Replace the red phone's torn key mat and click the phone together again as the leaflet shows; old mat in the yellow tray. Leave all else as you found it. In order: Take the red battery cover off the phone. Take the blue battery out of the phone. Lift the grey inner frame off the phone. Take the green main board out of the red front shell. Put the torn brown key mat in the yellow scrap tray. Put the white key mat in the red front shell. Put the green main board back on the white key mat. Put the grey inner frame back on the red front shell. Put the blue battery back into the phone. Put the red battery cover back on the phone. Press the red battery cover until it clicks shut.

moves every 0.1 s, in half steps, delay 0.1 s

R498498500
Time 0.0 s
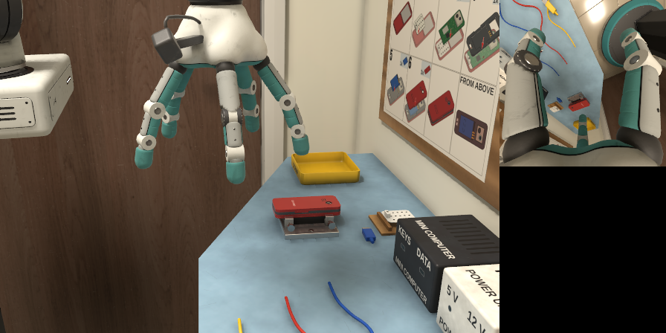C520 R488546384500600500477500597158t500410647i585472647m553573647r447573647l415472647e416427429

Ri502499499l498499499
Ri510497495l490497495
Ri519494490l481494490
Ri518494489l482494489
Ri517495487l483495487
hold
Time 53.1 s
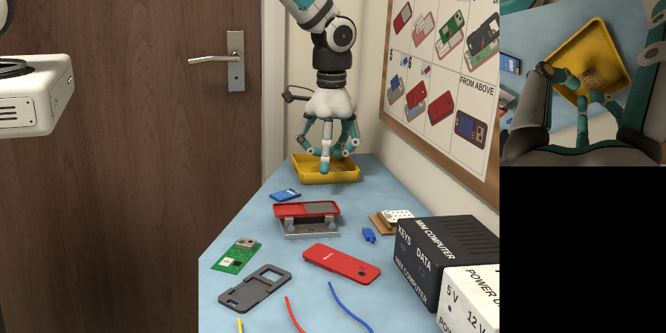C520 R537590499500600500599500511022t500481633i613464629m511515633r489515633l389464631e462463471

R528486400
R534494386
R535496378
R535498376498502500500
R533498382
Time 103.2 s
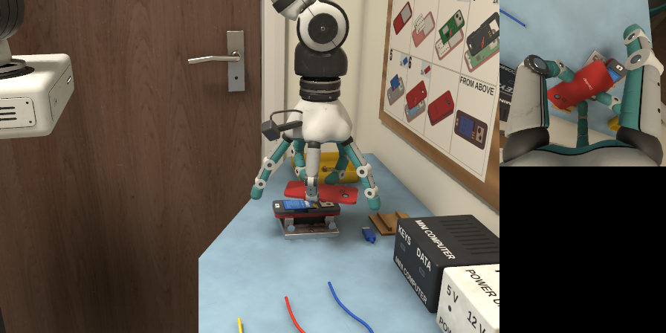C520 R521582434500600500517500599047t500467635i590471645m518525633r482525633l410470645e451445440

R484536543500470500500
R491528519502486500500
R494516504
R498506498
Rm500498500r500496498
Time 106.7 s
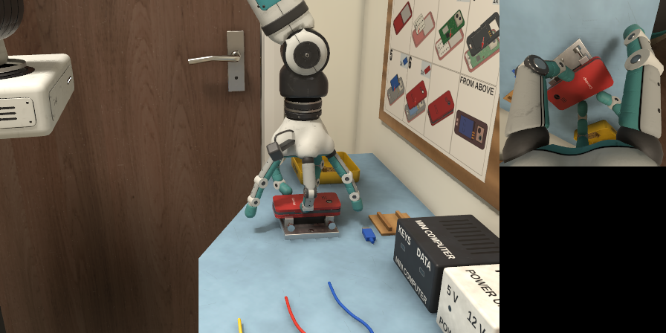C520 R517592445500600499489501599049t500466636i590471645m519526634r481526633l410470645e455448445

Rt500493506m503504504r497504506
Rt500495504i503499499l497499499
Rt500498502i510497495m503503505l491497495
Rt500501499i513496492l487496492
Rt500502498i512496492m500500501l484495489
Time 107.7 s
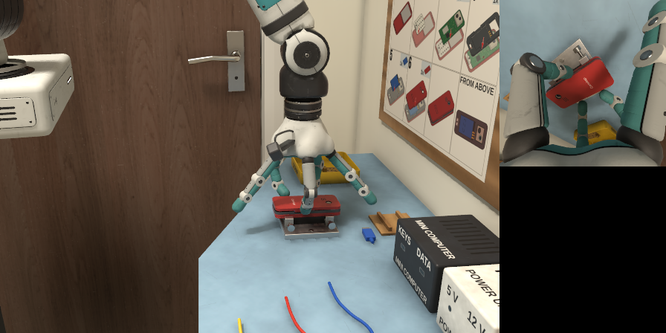C520 R517592445500600499489501599058t500463639i611464630m522530639r478530639l389464631e455448445

Ri501500499
Rt500498502m501501502r499502502l499500499
R498500498
R498502498502498500500
Ri502499498
R500500498
hold
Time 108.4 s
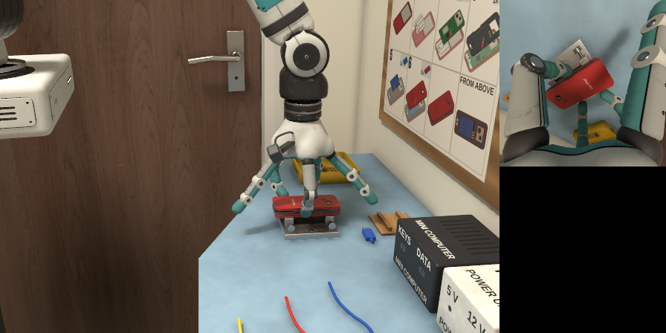C520 R517593445500600500488500599062t500461641i611464631m523532641r477532641l387464629e455449445

R498500500
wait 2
Rt500504495m498497496r502497496
Rt500505493m497496494r503496494
Rt500504494m497497494r503496494
Rt500503497m497497495r503496495
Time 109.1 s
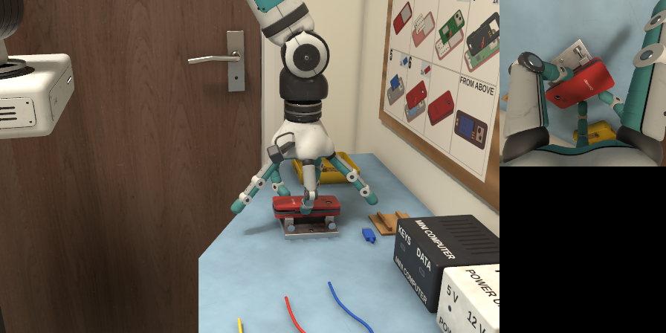C520 R517593445500600500488500599054t500465636i613463629m521528637r479528636l387464629e455449445

Rt500499503m497496497r503496497
Rt500497504m501500500r503496498
Rt500500502m500499500r500501500
Rt500504499i498500501m499498499r501499499l502500502
Rt500506497i495502505m496495497r502496498l504501504
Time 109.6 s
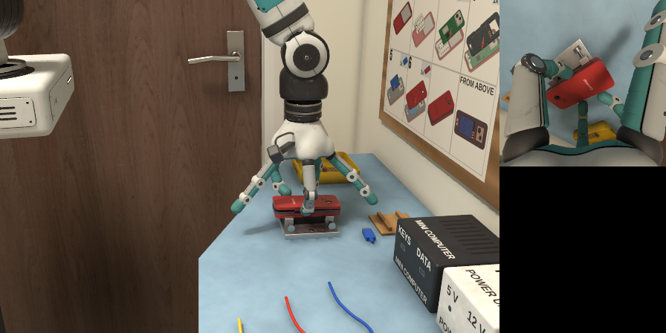C520 R517593445500600500488500599051t500464638i613463629m519527634r482526633l387464629e455449445

Rt500506496i492503507l506502505
Ri493502506l506502505
Rt500506496i494502505r503495498l506502505
Ri495502504m499496498l506502505
Rt500505497r503495497l506502504
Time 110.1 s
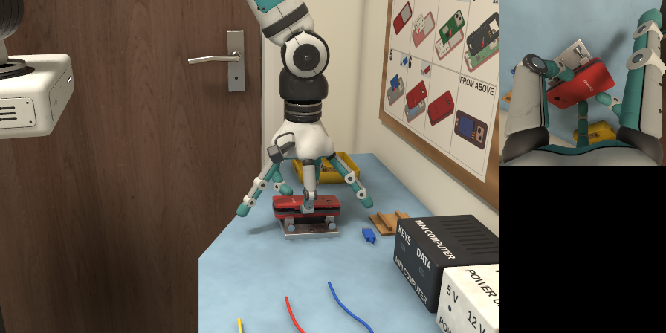C520 R517593445500600500488500599048t500466636i603467638m517525633r482525633l395466636e455449445

Rl506502504
R498496498l506502504
R498494498500502500500r502494497l507502504
R498492498t500505498i499500500l507502504
R500490500500502500500
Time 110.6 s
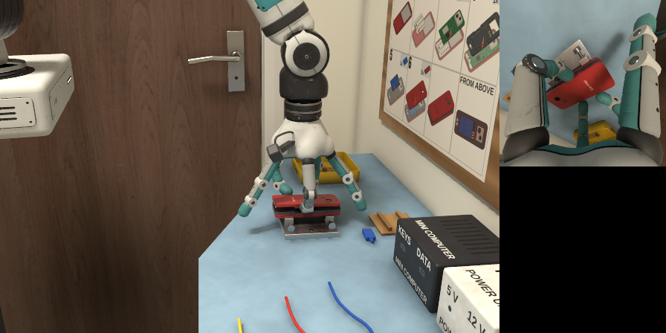C520 R517593445500600500489500599048t500465635i600468640m518525633r483525633l405469642e455449445

R500488500500502500500l504502502
R500490500500502500500t500505498i496501502
R498494498500502500500i494502503l503501501
hold
Ri495502503r502494496
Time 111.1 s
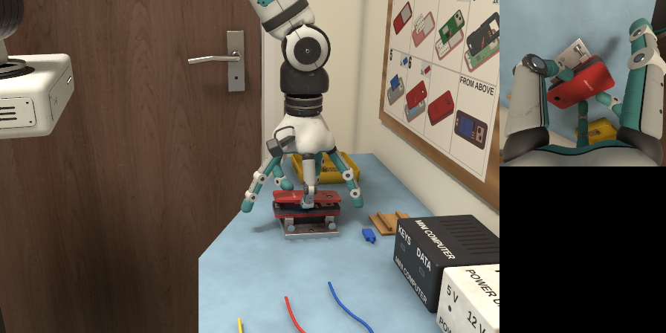C520 R517591445500600500490500600048t500465636i595469642m518525633r483525633l411471645e454448445

Ri495502502
hold
hold
R498498500502500498500
R498500500504502498500
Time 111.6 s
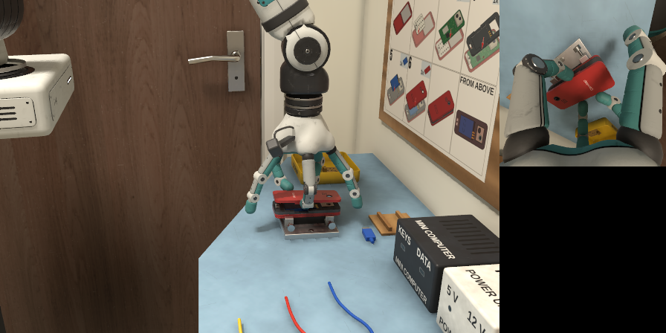C520 R517591445500600500490500600048t500465636i589472645m518525632r482525632l411471645e454448445

R498500500504502498500
R498502500504500498500
R498504500
R498506498
R498506500
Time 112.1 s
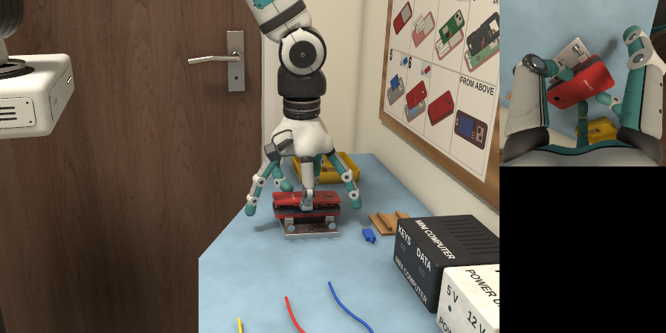C520 R517592445502600503491497600048t500465636i589472645m518525632r482525632l411471645e454448444

R496504500
hold
R498500496
R502498496
R504498498
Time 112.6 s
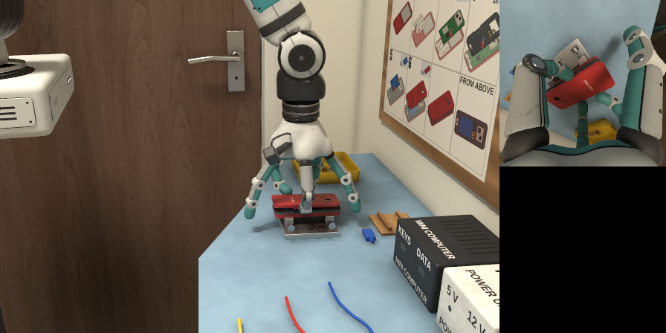C520 R517593445502600503491497600048t500465636i589472645m518525632r482525632l411471645e455448444

R502498502
hold
R496498500
hold
hold
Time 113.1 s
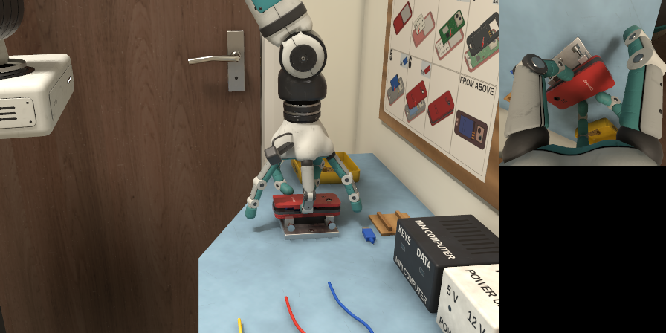C520 R517593446502600503491497600048t500465636i589472645m518525632r482525632l411471645e455448444

hold
Rt500502499m500498499r501497498
Rt500500499m500499500r500499500
Rt500499501m500501500r500501500
Rm501501500r499501500
Rm501501500r499501501
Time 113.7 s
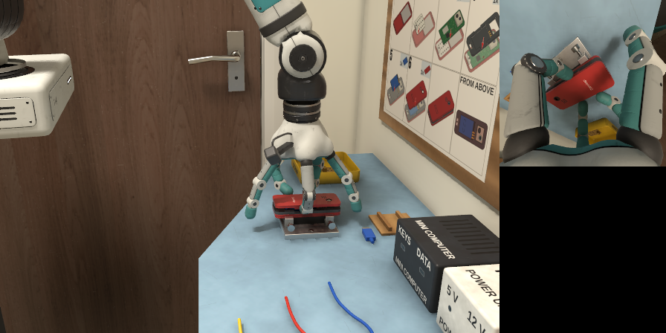C520 R517593446502600503491497600049t500463636i589472645m518525633r482525632l411471645e455448444

Rt500499501i502499499m501502502r498502502l498499499
Rt500496505i503499499m503504506r497504506l497499499
Ri504499498r497504506l496499498
Rt500499502i508497496m502503504l492497495
Rt500502499i514495492l487496492
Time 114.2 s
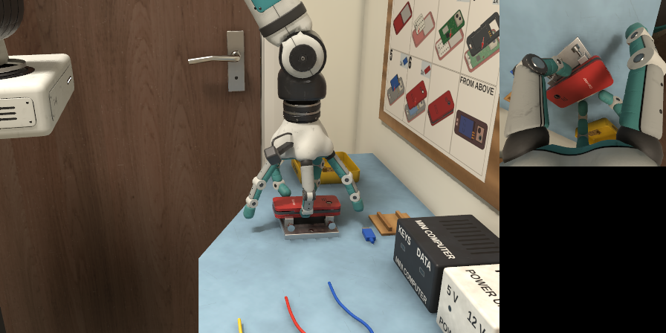C520 R517593446502600503491497600060t500460641i592470643m521530638r479530638l408470644e455448444

Rt500503498i515495490l484495490
Rt500502498i512496491l487496491
Ri508497493l492497493
hold
hold
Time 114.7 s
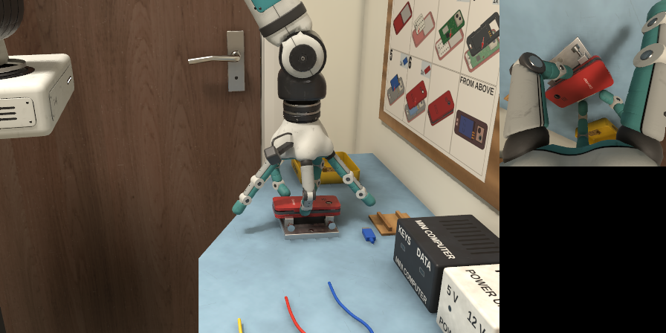C520 R517593446502600503491497600058t500463639i611464631m522531639r478530639l391464633e455448444

R498494498t500498502m501501502r499501502l498500498
R498490498i501500499
R498484498r499501501l498500498
R498482502l497499497
R499484510498500500500
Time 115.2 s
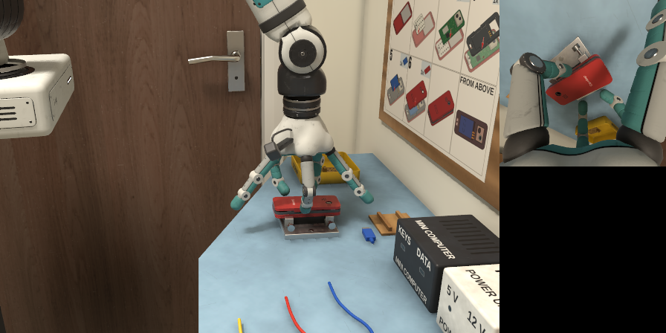C520 R517591445502600503491497600062t500461641i612464629m523532641r477531641l394466635e454447444

R501488522498500502500
R502494534496500502500l495498496
R502498538496502502500
R502500528
R501502514l496499497
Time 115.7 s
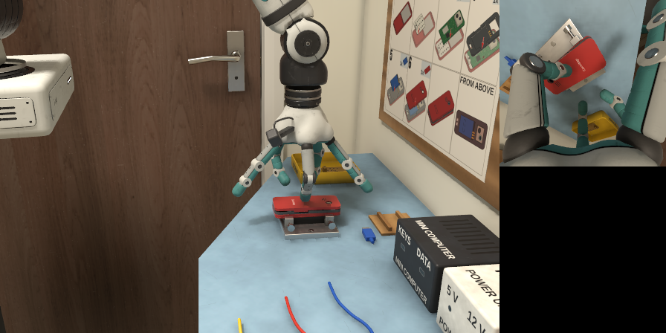C520 R518589453500600500492500600062t500461641i612464629m523532641r477532641l392465633e453447448

R498506504l496499496
R498510500
R498514498
R498514498
R498516500
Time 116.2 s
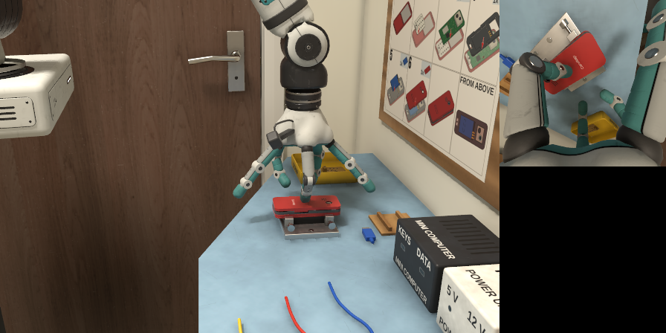C520 R518591454501600500492500600061t500462640i612464629m523532641r477532641l388464629e454448449

R498518500
R498516500502498502500t500499502
R498516502t500498503
hold
Rt500497504
